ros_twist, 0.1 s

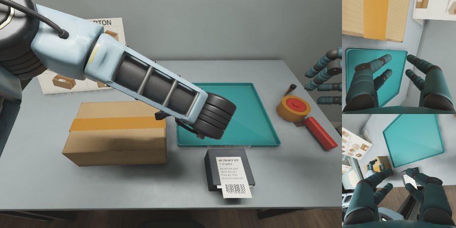R 369 -301 331, 33 47 -82, -28 -78 -56, 27, tips 19 -22 131, 19 22 131, -19 22 131, -19 -22 131. L 460 -32 174, 72 19 -67, 65 17 74, 30, tips 19 23 131, 19 -23 131, -19 -23 131, -19 23 131. Base. Head 0 52. Camera 128 -2 548, 62 0 -79, 0 -100 0

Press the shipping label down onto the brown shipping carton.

right_twist: {linear: {x: 0.013, y: 0.004, z: -0.003}, angular: {x: 0.00, y: 0.00, z: 0.00}}
right_gripper: {position: 0.027}
right_thumb: {thumb_x: 0.000, thumb_y: 0.000, thumb_z: 0.000}
right_index: {index_x: 0.000, index_y: 0.000, index_z: 0.000}
right_middle: {middle_x: 0.000, middle_y: 0.000, middle_z: 0.000}
right_ring: {ring_x: 0.000, ring_y: 0.000, ring_z: 0.000}
left_twist: {linear: {x: 0.011, y: 0.003, z: -0.006}, angular: {x: 0.00, y: 0.00, z: 0.00}}
left_gripper: {position: 0.030}
left_thumb: {thumb_x: 0.000, thumb_y: 0.000, thumb_z: 0.000}
left_index: {index_x: 0.000, index_y: 0.000, index_z: 0.000}
left_middle: {middle_x: 0.000, middle_y: 0.000, middle_z: 0.000}
left_ring: {ring_x: 0.000, ring_y: 0.000, ring_z: 0.000}
cmd_vel: {linear: {x: -0.092, y: -0.026}, angular: {z: -0.09}}
head: {pan: 0.00, tilt: 0.00}
